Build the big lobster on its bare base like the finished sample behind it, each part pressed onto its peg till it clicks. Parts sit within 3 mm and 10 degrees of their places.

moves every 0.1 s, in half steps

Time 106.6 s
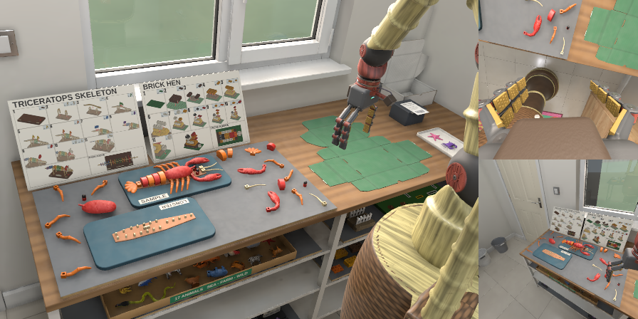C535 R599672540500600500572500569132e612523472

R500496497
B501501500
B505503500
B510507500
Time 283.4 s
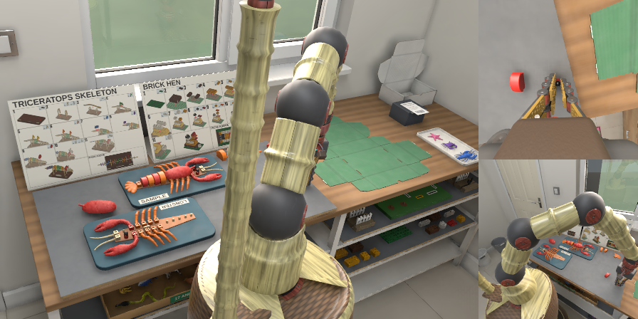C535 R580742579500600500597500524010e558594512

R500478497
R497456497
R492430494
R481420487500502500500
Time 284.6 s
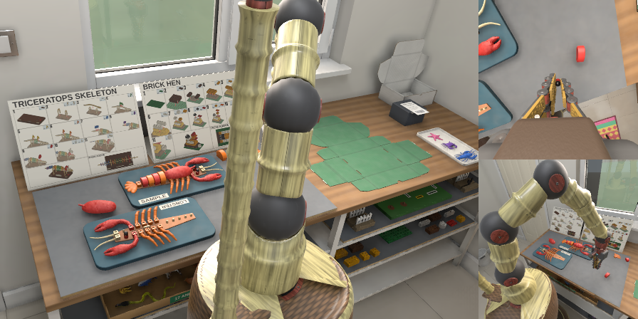C535 R540723557501600500599499512010e536572491

R387496434500504503500
R386498432
R384498433
R384498433
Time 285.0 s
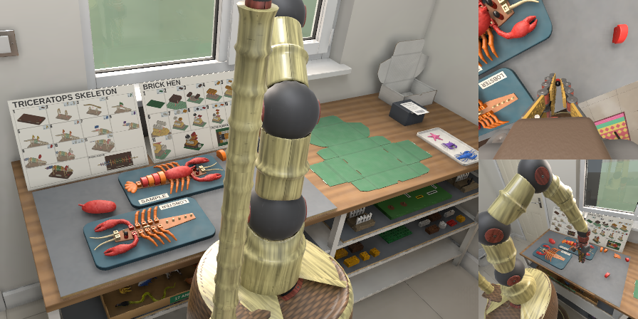C535 R516723543501600501599499510010e524568483

R387498434
R387498434
R384498433500496503500
R383496435
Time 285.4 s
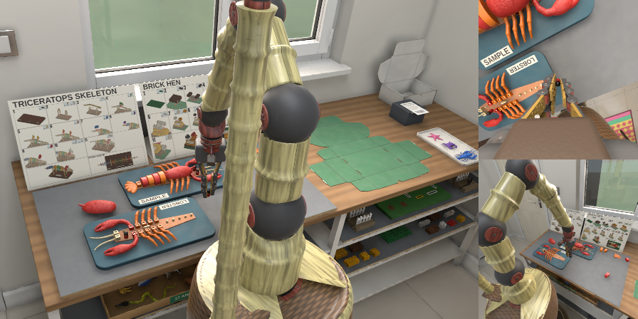C535 R491723530501600501599499511010e512566476

R384496433497496503500
R386498432497496503500
R386498435498496504500
R386498435498496504500
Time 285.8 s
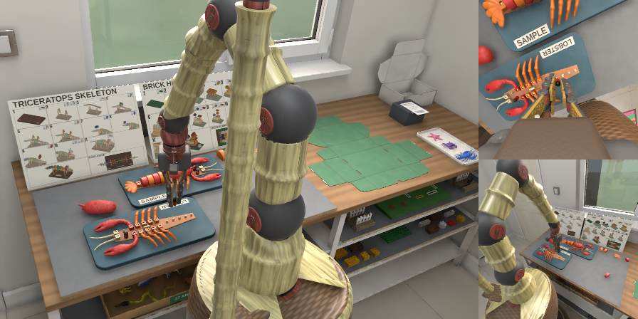C535 R466723516501600501599498514010e501566470

R386498435
R387498436
R399498442
R414498453
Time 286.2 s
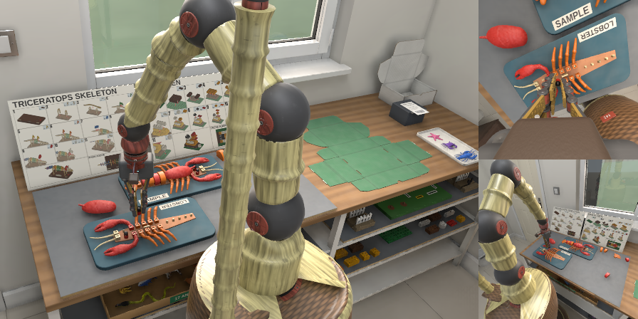C535 R442723503501600501599499515010e489568464

R444498469
R471504485
R490524495
R500544500
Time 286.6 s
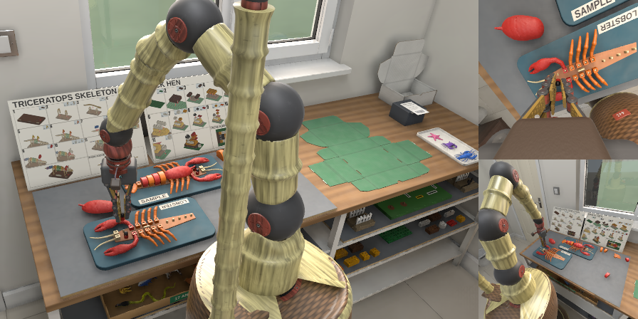C535 R433726499500600500599500515010e484571464

R501544502
R503530500
R502512499
hold
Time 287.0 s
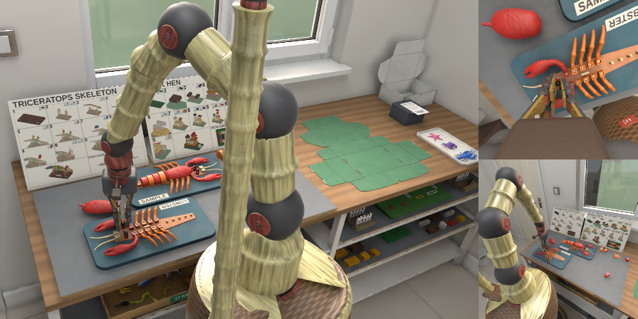C535 R433733499500600500599500515010e480575466

R503496500
hold
hold
hold
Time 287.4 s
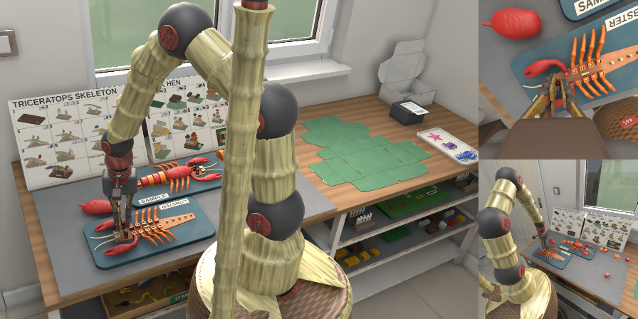C535 R433733499500600500599500515010e480575467

hold
R504496502
hold
hold
hold
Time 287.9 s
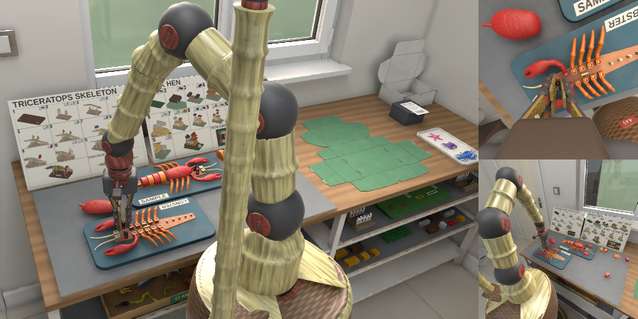C535 R434733499500600500599500515010e480575467

R503504500
R503508500
R503508500
R503506500
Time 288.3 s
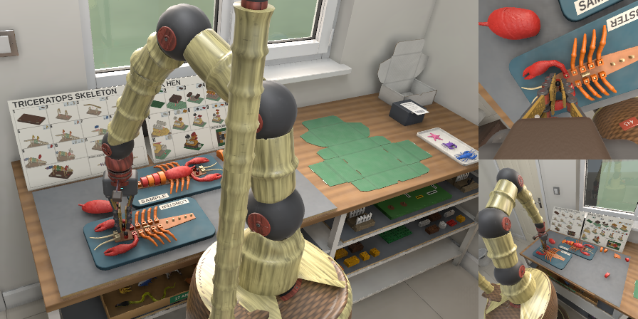C535 R434735499500600500599500515010e479576467

R503504500
R503504500
hold
hold
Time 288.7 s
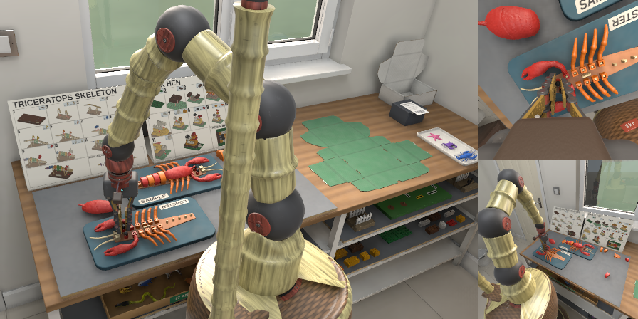C535 R434736499500600500599500515010e479577468

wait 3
R503496500500500500510
R503496500500500500507
hold
R502498499
hold
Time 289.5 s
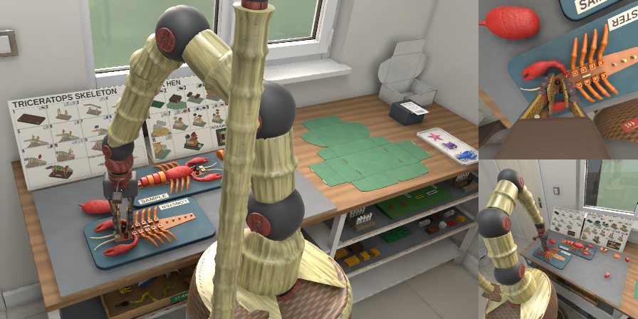C535 R434736499500600500599500515017e479577468

hold
R503488500
R503472500
R503468500500500500483
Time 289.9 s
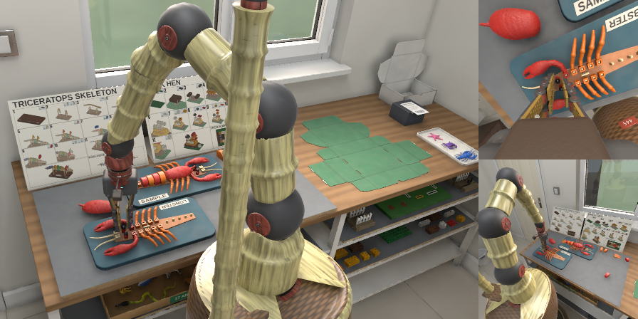C535 R434733499500600500599500515016e480576467

hold
hold
hold
hold
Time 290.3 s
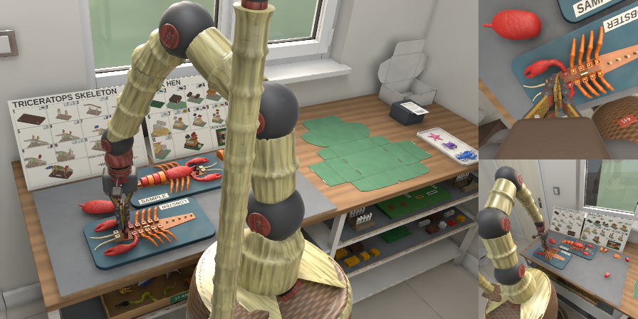C535 R434732499500600500599500515000e481575466

hold
R501500502
R500506506
R500512506
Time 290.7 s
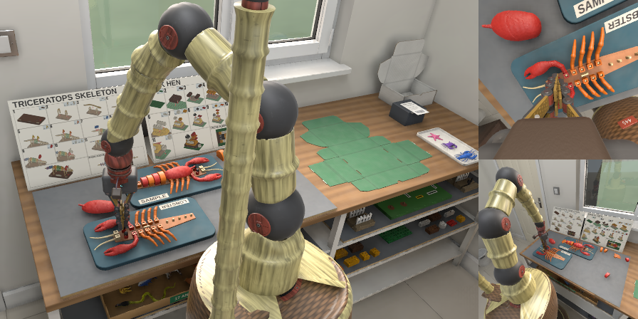C535 R433733500500600500599500515000e480575467

R501516504
R503512500
hold
hold
